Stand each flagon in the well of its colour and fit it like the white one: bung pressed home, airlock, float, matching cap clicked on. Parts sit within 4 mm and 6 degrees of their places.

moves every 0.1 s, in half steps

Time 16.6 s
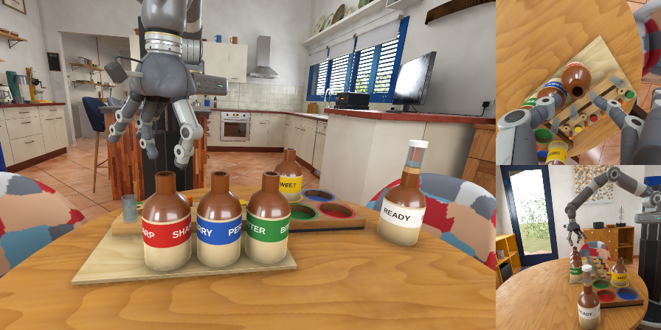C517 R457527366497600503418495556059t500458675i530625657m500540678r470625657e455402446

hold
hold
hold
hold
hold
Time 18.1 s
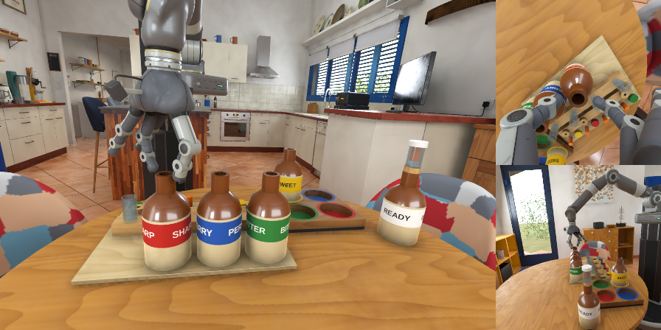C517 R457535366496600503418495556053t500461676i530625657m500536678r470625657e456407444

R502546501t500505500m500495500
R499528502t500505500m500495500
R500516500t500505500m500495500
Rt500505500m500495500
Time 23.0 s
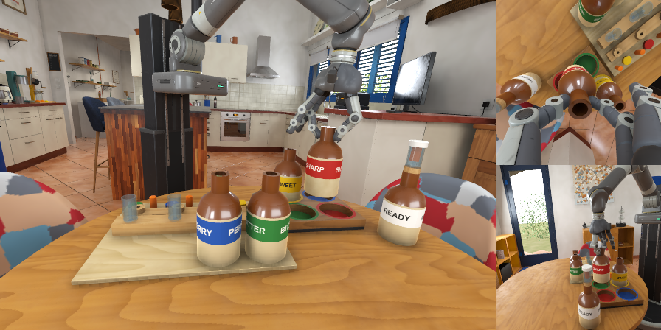C517 R556520415495600504418494557029t500474675i530598676m500526678r470598676e498400474

R566536518
R556528515
R541518510
R527508506
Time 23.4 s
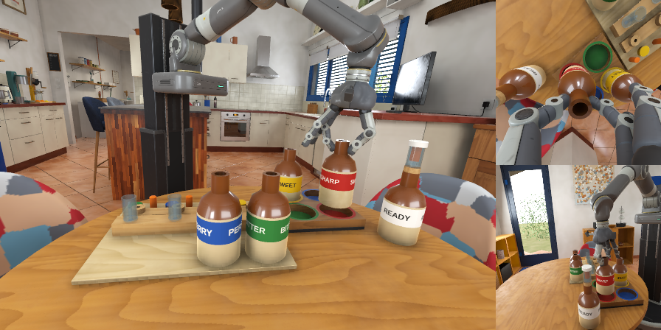C517 R568529418496600503418495557029t500474675i530598676m500526678r470598676e506411475

R515500505
R510494503
hold
hold
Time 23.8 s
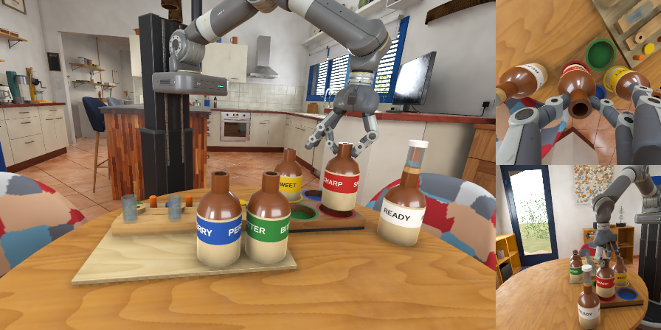C517 R570530418496600503418495557029t500474675i530598676m500526678r470598676e508414475

hold
hold
hold
hold
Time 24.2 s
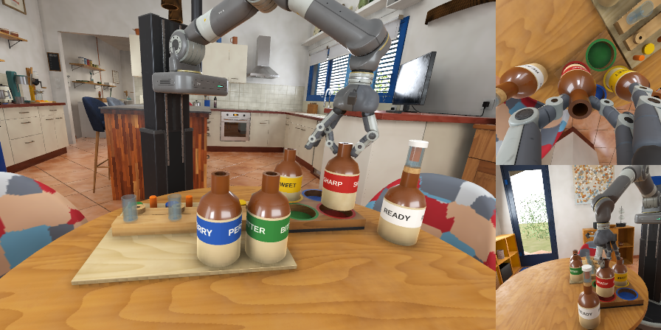C517 R570530418496600503418495557029t500474675i530598676m500526678r470598676e508414475

R498486501
hold
hold
hold
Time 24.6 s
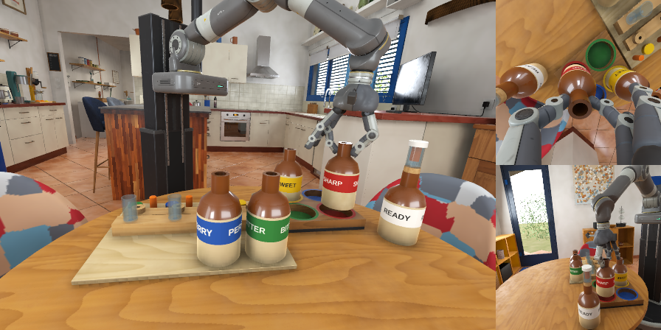C517 R570530418496600503418495556029t500474675i530598676m500526678r470598676e508414475

R498494501
R498500501
R499506502
R499510502502500501500
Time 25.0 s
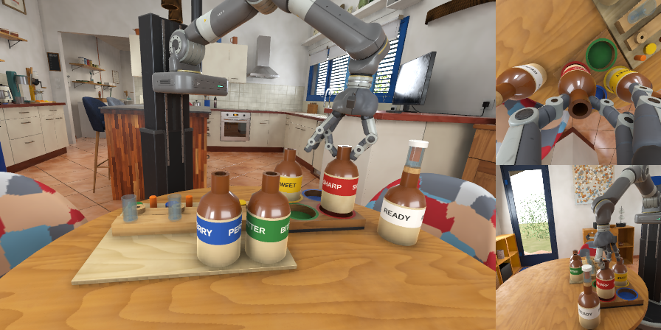C517 R570533419496600503418495556029t500474675i530598676m500526678r470598676e508415475

R499512502
R499514502
R499516502500500500500
R499514502
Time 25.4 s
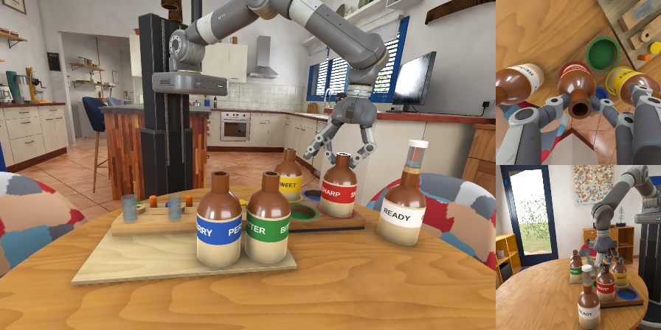C517 R570539419495600504418494556029t500474675i530598676m500526678r470598676e509419474

R498508501
R498502501500500500500
hold
R499492502
hold
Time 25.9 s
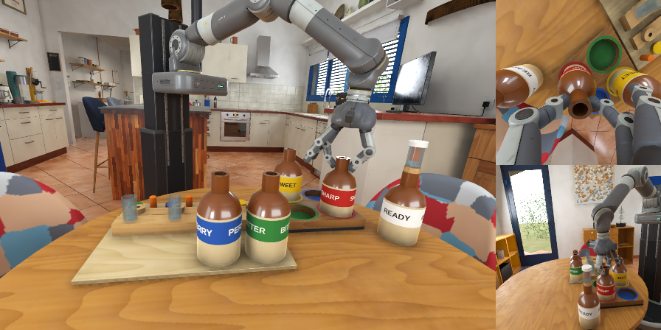C517 R570541419495600504418494556029t500474675i530598676m500526677r470598676e510422473

hold
R498500501t500531486m500452474
Rt500511496m500482494
R497498503t500499500m500500501
Rt500498500m500502500
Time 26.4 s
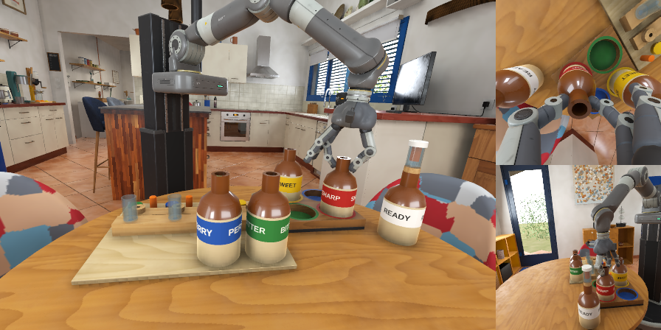C517 R570541418496600504418494556032t500471675i530598676m500527678r470598676e510422473

Rt500498500m500503500
Rt500498499m500504499
Rt500489500i500513492m500511500r500513492
R498498501t500488500i500520487r500520487
